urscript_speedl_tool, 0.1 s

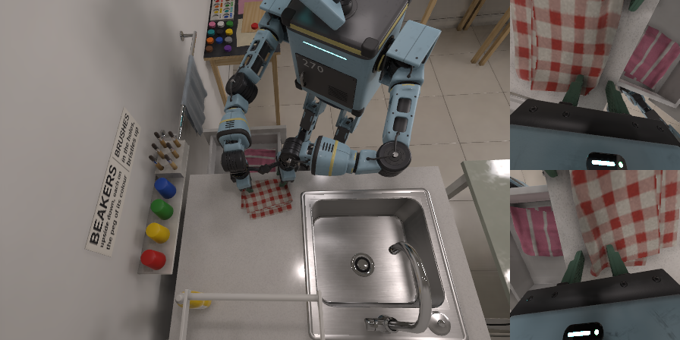R -139 1046 462, 13 99 1, 14 -1 -99, 42. L -13 1046 481, -22 98 -4, -15 0 99, 42. Base. Camera 1975, -10 89 45, 99 11 0

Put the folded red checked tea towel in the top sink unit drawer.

speedl(in_tool([-0.006, 0.040, 0.001, 0.00, 0.00, 0.00]), a=5) # right
rq_move(158) # right
speedl(in_tool([-0.004, -0.030, 0.002, 0.00, 0.00, 0.00]), a=5) # left
rq_move(158) # left
set_base([0.000, 0.000, 0.00])
